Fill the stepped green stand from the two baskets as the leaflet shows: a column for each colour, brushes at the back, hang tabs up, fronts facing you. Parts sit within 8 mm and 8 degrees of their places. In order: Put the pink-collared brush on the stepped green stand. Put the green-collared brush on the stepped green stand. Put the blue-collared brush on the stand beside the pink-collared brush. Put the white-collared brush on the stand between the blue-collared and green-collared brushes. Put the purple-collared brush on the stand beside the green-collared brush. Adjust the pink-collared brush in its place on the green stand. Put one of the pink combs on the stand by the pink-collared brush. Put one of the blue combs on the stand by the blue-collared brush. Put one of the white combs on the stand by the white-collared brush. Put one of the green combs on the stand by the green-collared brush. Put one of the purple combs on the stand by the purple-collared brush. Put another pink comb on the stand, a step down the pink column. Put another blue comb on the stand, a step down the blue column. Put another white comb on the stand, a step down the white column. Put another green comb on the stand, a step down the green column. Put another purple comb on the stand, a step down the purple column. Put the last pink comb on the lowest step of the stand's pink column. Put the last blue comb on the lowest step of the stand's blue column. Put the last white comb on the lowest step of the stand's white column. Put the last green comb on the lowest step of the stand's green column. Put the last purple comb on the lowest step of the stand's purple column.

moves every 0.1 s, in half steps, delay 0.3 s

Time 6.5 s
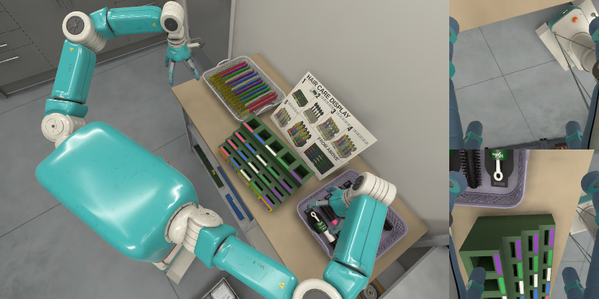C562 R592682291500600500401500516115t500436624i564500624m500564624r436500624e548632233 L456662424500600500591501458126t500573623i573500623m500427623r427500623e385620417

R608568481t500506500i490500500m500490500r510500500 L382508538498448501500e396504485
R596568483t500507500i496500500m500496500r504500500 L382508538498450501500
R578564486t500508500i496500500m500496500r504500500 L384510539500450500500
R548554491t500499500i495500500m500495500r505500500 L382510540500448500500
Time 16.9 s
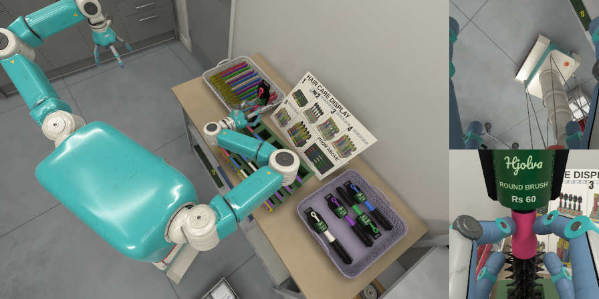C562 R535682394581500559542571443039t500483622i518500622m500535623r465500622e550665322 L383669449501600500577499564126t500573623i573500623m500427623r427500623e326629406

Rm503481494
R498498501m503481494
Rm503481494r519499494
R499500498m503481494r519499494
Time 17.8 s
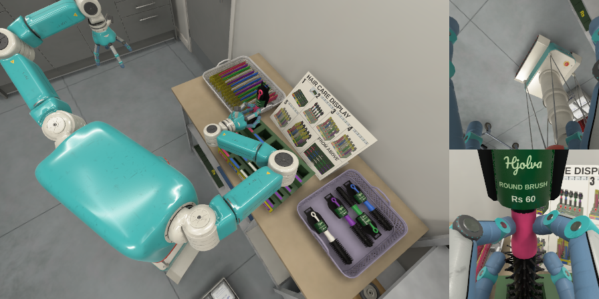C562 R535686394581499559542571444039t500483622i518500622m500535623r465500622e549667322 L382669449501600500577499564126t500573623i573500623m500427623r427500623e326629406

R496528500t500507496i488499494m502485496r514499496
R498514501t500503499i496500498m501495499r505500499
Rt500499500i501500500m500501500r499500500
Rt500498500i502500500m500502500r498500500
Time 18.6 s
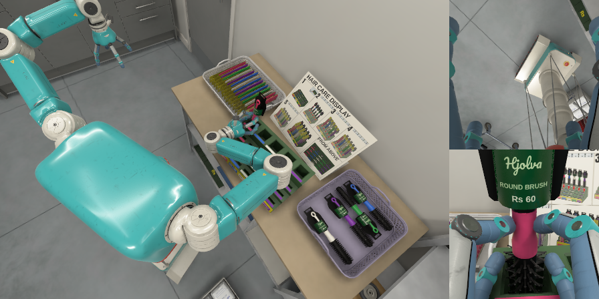C562 R535699394581499559542571444043t500481622i519500622m500538623r464500623e547675322 L383669449501600500577499564126t500573623i573500623m500427623r427500623e326629406

R502498499496500506500m500514500r488500500
R502496499496500506500i513500500m500506500r496500500
R499496498495500504500i506500500m500501500r502500500
R499496498495500504500r505500500
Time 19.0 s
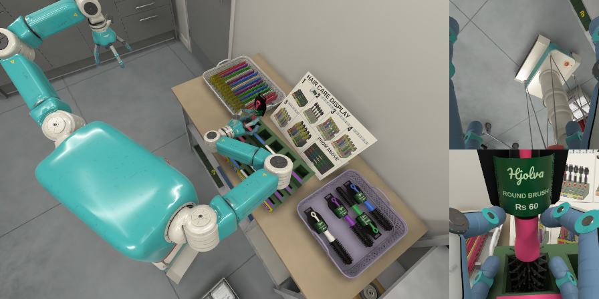C562 R535699395581503559540571442069t500465623i532500623m500548623r454500623e548675322 L383669449501600500577499564126t500573623i573500623m500427623r427500623e326629406

R502496499496500506500r506500500
Rm500498500
R499498498m500496500
Rm500494500r501500500
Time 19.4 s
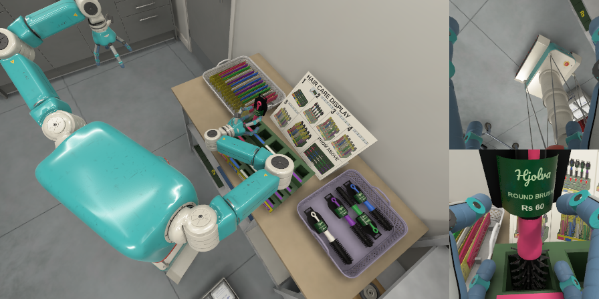C562 R535699395580508559537571440084t500456623i544500623m500553623r451500623e548674322 L383669449501600500577499564126t500573623i573500623m500427623r427500623e326629406

Rm500493500
hold
hold
hold
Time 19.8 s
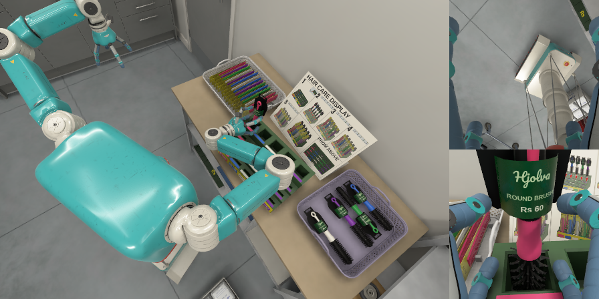C562 R535699395580510559536571439081t500456623i544500623m500550623r455500623e548674321 L383669449501600500577499564126t500573623i573500623m500427623r427500623e326629406

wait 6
R494496496
R479496484500498500500
R465492468498492501500
R465466451493484511500
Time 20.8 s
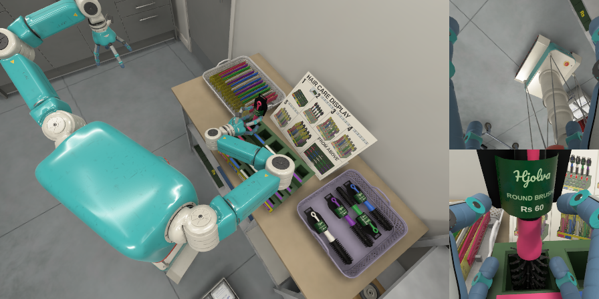C562 R535699395580510559536571439076t500456623i544500623m500545623r455500623e548674321 L383669449501600500577499564126t500573623i573500623m500427623r427500623e326629406

R478438440490482525500
R500432432500490547500
R521442430511506564500
R539454432518520572500
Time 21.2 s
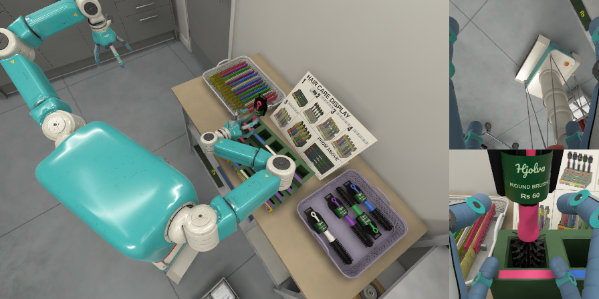C562 R529696389576514564537571440076t500456623i544500623m500545623r455500623e550673319 L382669450501600500577500564126t500573623i573500623m500427623r427500623e326629406

R545462436521530573500
R547466438519538574500e531474418
R548468439518542572500e525442414
R547472438515546569500e519434408
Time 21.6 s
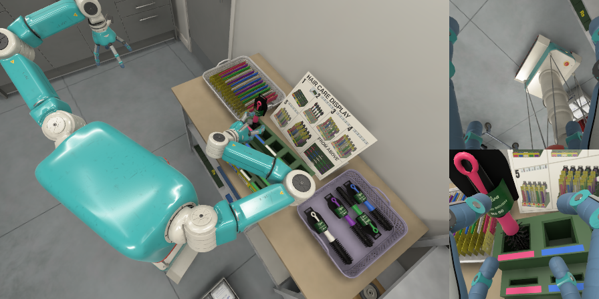C562 R532685375565541564502584445076t500455623i544500623m500545623r455500623e560668303 L383669449501600500577500564126t500573623i573500623m500427623r427500623e326629406

R551480436513550568500e514456405
R555488437509554565500
R557496436506558562500
R555502437503560559500
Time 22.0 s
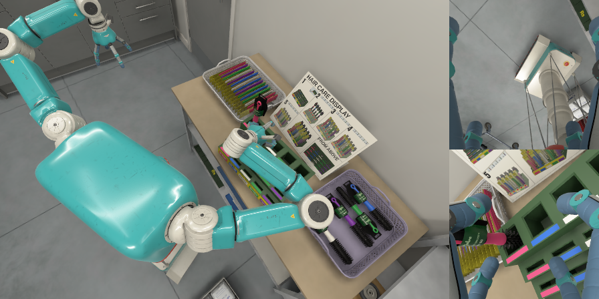C562 R543679361554565554444575466076t500455623i544500623m500545623r455500623e565659284 L382669449501600500577499564126t500573623i573500623m500427623r427500623e326629406

R556502438499562556500
R558502438496566551500
R560502437494568547500
R560502437491570544500
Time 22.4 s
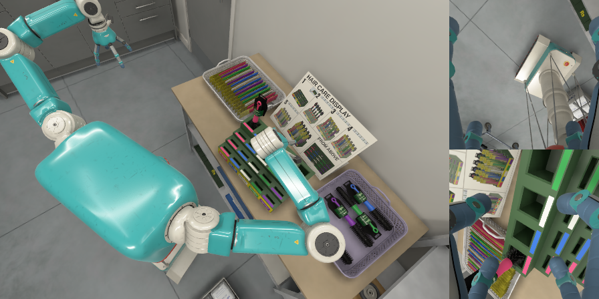C562 R554678347539584538409541503076t500455623i544500623m500545623r455500623e565655265 L383669449501600500577500564126t500573623i573500623m500427623r427500623e326629406

R558502438488570541500
R554502444484566536500
R549502449481560529500
R537502461484546521500e497486499
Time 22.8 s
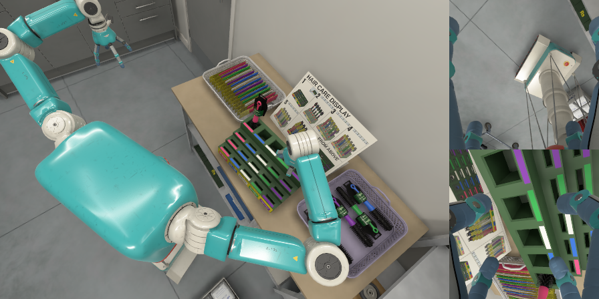C562 R567680333520596520413508549076t500455623i544500623m500545623r455500623e563652254 L382669449501600500577499564126t500573623i573500623m500427623r427500623e326629406

R524500472490532512500e496482495
R513496484495516504500e497488499
R504498494498504501500 Le502496499
hold
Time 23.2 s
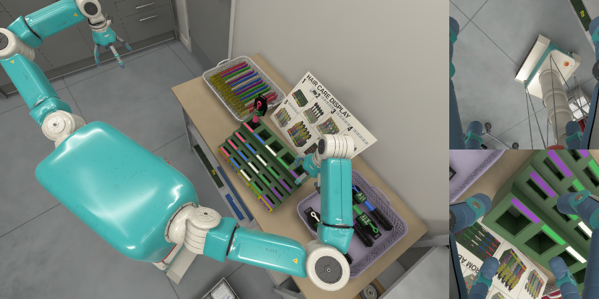C562 R577681322502600503442498581076t500455623i544500623m500545623r455500623e562650252 L383669449501600500577500564126t500573623i573500623m500427623r427500623e326629406

hold
hold
B495500499
B487500498
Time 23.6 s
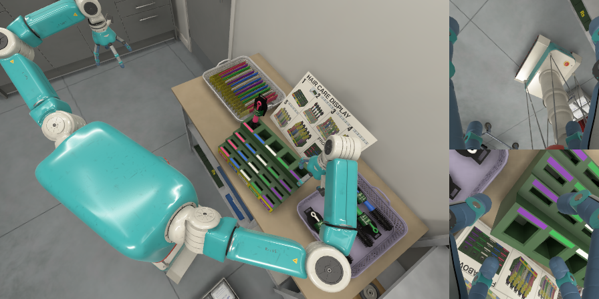C562 R578681320500600501448499585076t500455623i544500623m500545623r455500623e562648252 L383669449501600500577500564126t500573623i573500623m500427623r427500623e326629406

B478500496
B469500494
B460500492
B453500490
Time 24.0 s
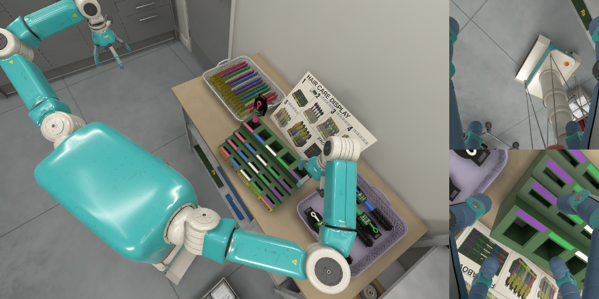C562 R577681318500600500448499585076t500455623i544500623m500545623r455500623e560648250 L382669448500600500577500564126t500573623i573500623m500427623r427500623e325629404

B446500489
B440500488
B435500487
B432500485
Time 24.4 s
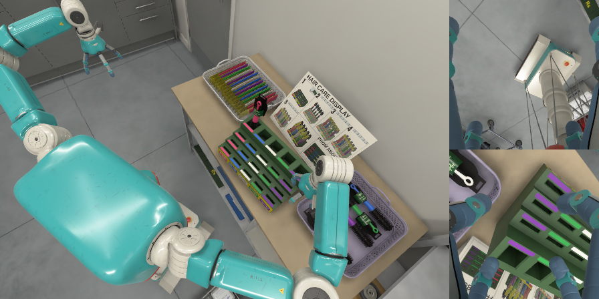C562 R568681302500600501449499586076t500455623i544500623m500545623r455500623e550648234 L374669434500600500578500563126t500573623i573500623m500427623r427500623e317629392

B431500484
B431500483
B431500483
B434500482
